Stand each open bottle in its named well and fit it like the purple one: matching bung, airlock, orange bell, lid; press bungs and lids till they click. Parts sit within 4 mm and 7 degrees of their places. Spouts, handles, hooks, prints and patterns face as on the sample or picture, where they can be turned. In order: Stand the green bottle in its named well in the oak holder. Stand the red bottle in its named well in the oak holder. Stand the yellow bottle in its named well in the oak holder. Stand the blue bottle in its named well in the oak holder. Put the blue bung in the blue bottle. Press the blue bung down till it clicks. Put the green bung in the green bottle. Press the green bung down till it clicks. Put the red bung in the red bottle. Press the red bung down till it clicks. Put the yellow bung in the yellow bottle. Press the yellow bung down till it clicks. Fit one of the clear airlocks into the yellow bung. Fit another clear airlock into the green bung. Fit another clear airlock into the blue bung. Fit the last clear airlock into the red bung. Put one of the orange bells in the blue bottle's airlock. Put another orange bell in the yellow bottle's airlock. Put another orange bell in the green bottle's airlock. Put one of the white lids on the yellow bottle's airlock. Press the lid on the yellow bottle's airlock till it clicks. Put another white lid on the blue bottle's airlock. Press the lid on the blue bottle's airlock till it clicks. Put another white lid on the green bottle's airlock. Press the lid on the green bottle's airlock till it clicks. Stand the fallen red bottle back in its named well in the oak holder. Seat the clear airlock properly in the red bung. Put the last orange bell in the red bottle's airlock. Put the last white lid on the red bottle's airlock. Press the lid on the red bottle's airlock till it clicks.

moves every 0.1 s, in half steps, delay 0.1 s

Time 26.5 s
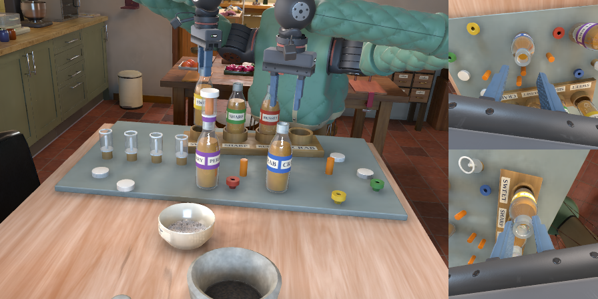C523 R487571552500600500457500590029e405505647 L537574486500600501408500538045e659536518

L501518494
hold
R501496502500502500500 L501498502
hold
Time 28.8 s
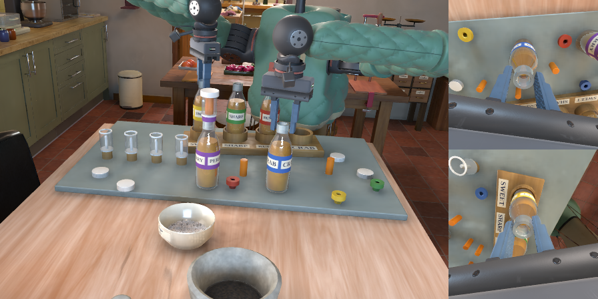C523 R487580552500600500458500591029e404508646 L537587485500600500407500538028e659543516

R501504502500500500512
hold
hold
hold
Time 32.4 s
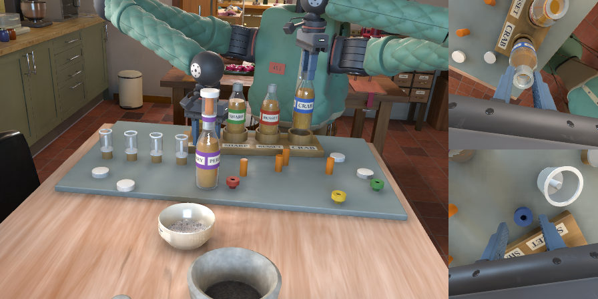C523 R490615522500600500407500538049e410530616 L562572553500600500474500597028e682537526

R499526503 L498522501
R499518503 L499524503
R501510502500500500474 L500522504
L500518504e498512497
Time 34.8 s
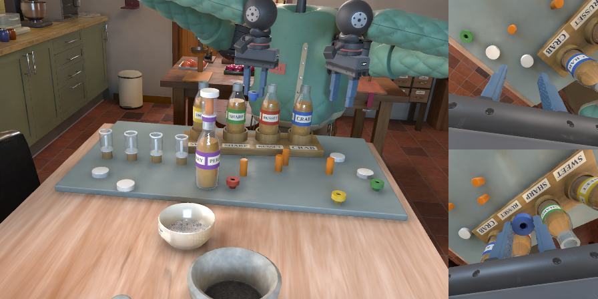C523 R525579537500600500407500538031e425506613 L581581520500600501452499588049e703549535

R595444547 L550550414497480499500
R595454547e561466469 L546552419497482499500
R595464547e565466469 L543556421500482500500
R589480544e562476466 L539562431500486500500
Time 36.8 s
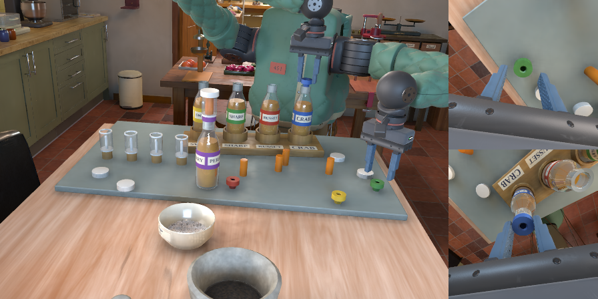C523 R562575553500600500407500538031e447495601 L600615487500600500432500573049e714564541

R499508503500500500510
R499504503500500500508
hold
hold
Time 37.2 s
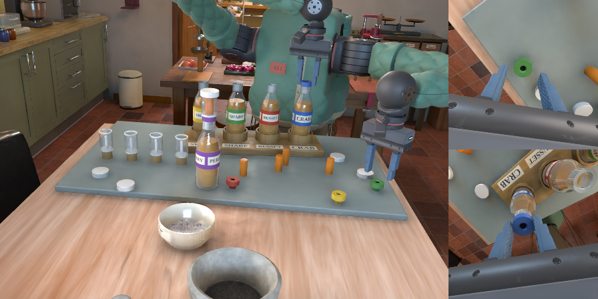C523 R562576554500600500407500538041e447496601 L600615487500600500432500573049e714564541

R499492506e504500495
R499472506e506494501
R499456503e505492504
R499462503
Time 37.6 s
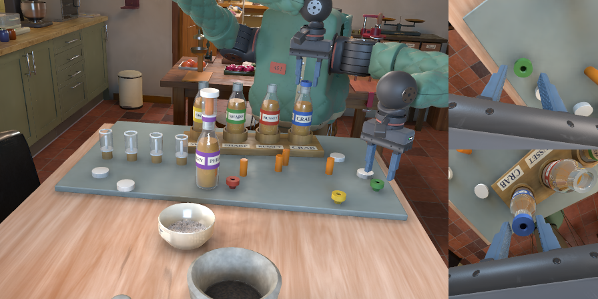C523 R562575554500600500407500538039e448494602 L600615487500600500432500573049e714564541

R499480503
hold
R498496501
R499496503500500500460
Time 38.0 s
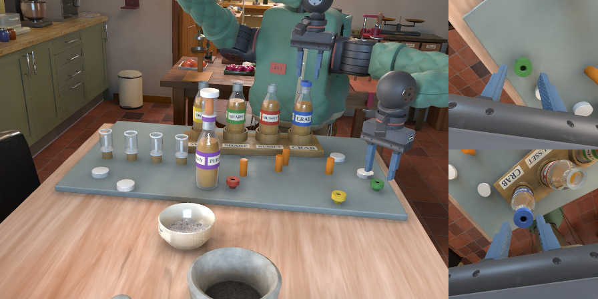C523 R562570554500600500407500538039e448493603 L600615487500600500432500573049e714564541

R498496504
hold
hold
R499498503
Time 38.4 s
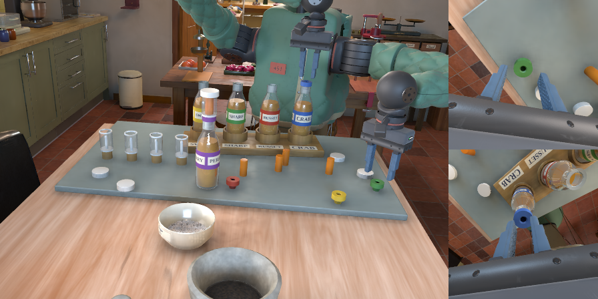C523 R562570554500600500407500538012e447493603 L600615487500600500432500573049e714564541

hold
hold
R499506503
R499514503
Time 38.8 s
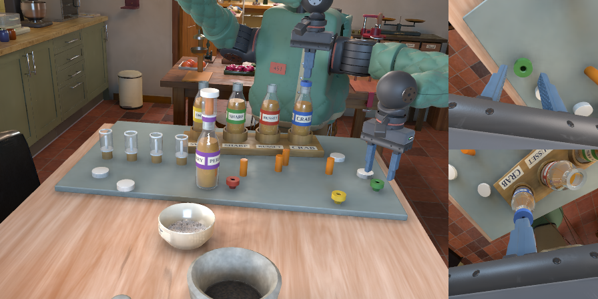C523 R562570553500600500407500538000e448493603 L600615487500600500432500573049e714564541

R498518504
R498516504
R498514504
R500518504
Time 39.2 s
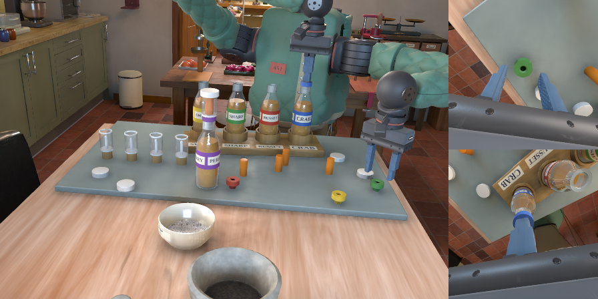C523 R562574553500600500407500538000e447494602 L600615487500600500432500573049e714564541

R499522503
R499528503e507514484
R498532504
R498534504
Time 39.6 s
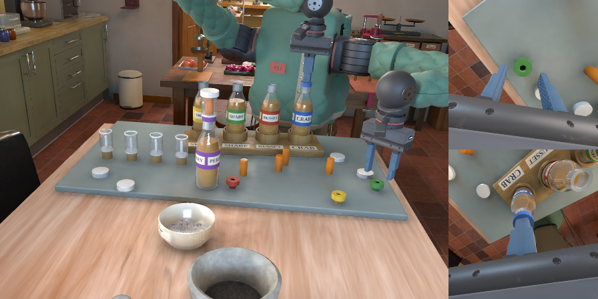C523 R562574554500600500407500538000e448494601 L600615487500600500432500573049e714564541

R498536504
hold
hold
R498514504 L498508501
R497490502 L500518500
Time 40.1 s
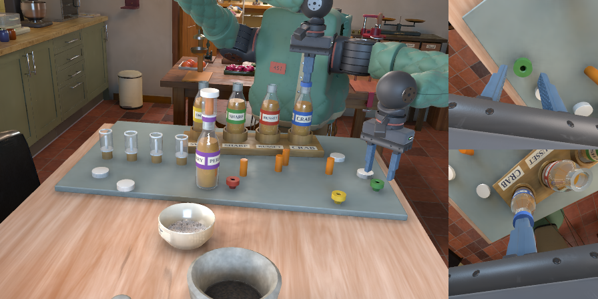C523 R562574554500600500407500538000e448494602 L600615487500600500432500573049e713564541

R494466494 L501524502
R488442481e499492506 L500520504e498502497
R475436459e498494504 L498514508
R461442437500500500540e495506496 L497508507498500501474
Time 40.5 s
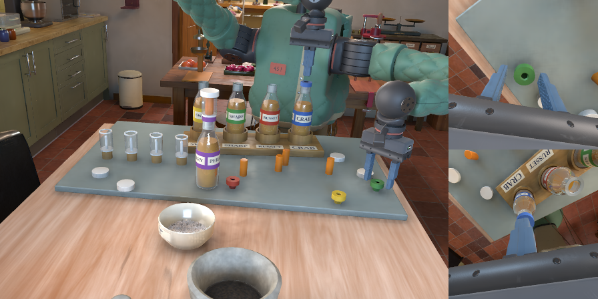C523 R560567550500600500407500538000e447493603 L600621486500600500432500573049e714565541

R449454419500500500540e494520487 L498504504
R443462408500500500540e496524482
R440470408500500500540e497526480
R439474410498500501519e501526478
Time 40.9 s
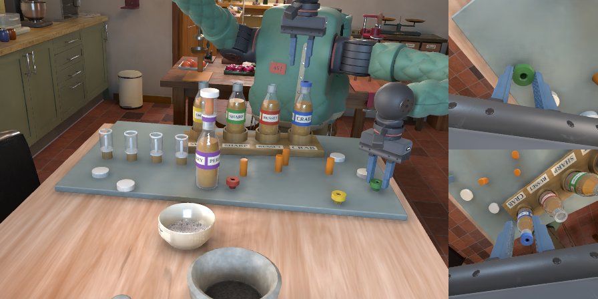C523 R550558533500600501407500538040e445494603 L600621487500600500432500573032e714565541

R436478413e502526477
R433480412e503528475 L499496503
R431486416e503530475 L497478507
R425488414e504532472 L489456512
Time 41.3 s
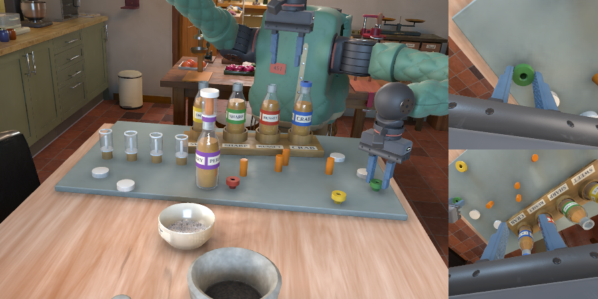C523 R537554514500600501407500538048e444498601 L600621487500600500432500573032e714565541

R426492419e506530472 L472440522500496500500
R423496421e509534469 L454434536500494500500
R419502423e509536469 L438434548500492500500
R415506424e510538468 L427434557500490500500
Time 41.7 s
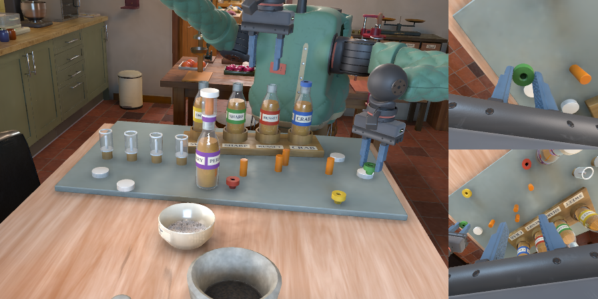C523 R522553497500600501407500538048e444503598 L594610492500600500430500571032e712562539

R417514427e511542465 L422438560500488500500
R418520433e513544464 L420440561500488500500
R417526434e513544464 L419440562500490500500
R417536439e513548464 L420444564502490499500
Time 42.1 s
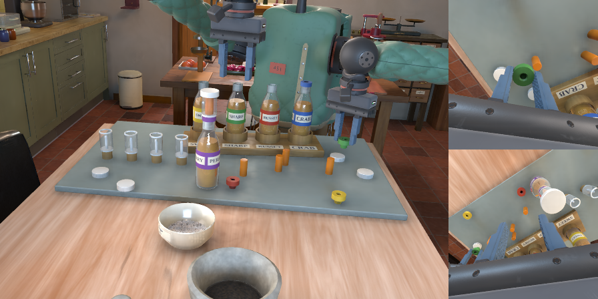C523 R505557481500600501407500538048e444509594 L578598503500600499424501566032e702556533

R419544442e512552462 L418442565503488501500
R423554449e510556463 L417442563501488502500
R434564459e508558464 L420446561500488500500
R445574468e508560467 L421448563500490500500
